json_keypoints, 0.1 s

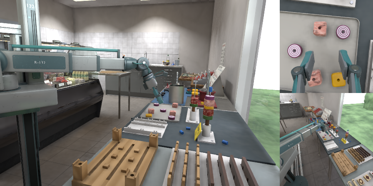R 437 683 918, 38 32 -87, 64 -76 0, 44. Base. Camera 1110 -117 1167, -71 67 -20, 68 73 3
{"arm": {"points": [390.7, 644.7, 1021.5, 416.2, 707.7, 917.5, 457.2, 658.9, 917.6]}, "base": [0.0, 0.0, 0.000]}

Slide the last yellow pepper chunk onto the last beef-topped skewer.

{"arm": {"points": [369.7, 594.9, 999.5, 391.3, 659.3, 895.5, 435.2, 613.1, 895.6]}}
